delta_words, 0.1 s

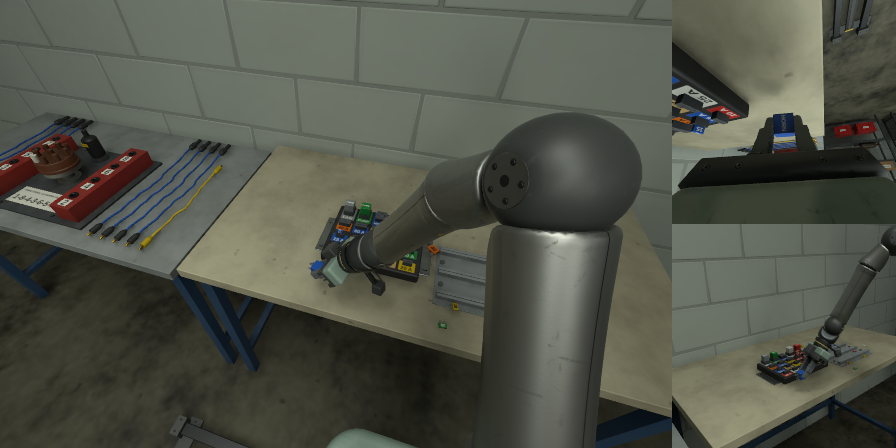R -39 618 452, -55 76 33, -52 0 -85, 27. Base. Camera 689, 0 71 70, 100 0 0

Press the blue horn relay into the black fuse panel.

R right 8 up 13 away 15 tipnear 3 cw 10 tipright 4 close 27 B500500500
